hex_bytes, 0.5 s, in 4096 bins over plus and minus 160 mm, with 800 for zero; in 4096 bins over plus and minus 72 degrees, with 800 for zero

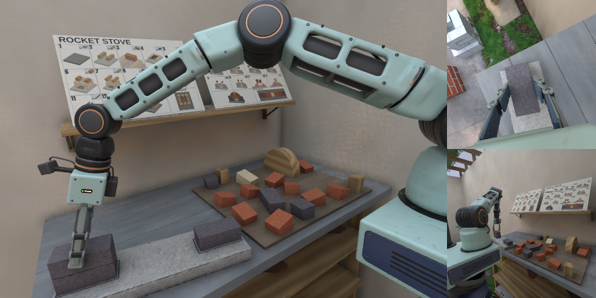R -326 326 428, -29 95 -11, -37 -1 93, 55. Base. Camera 1222, -1 27 96, 100 5 0

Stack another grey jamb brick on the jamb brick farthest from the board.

7FC8028278027FD8007D7800800800
